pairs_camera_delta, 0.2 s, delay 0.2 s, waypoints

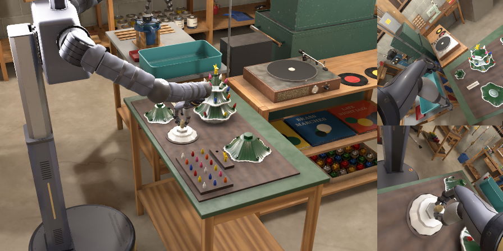R -29 -9 2263, 1 86 51, -82 -29 50, 14, tips 15 31 124, 24 61 125, 6 60 125, -10 41 57, -21 40 52. L -143 -544 2315, 1 86 52, -94 19 -30, 96, tips 15 12 123, 21 -106 124, 4 -106 125, -13 -107 122, -28 -104 102. Base. Camera 2037, -1 -86 -52

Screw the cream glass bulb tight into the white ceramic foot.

R: position x=-1 y=+0 z=+0 rotation rx=+0.7 ry=+22.2 rz=+13.4 grip=-14 thumb thumb_x=+1 thumb_y=+11 thumb_z=-3 index index_x=-1 index_y=-6 index_z=-2 middle middle_x=+0 middle_y=-4 middle_z=-1 ring ring_x=+0 ring_y=+0 ring_z=+0 little little_x=+0 little_y=+0 little_z=+0 | L: position x=+1 y=+0 z=+0 | base forward=+0 left=+0 turn_left=+0.0
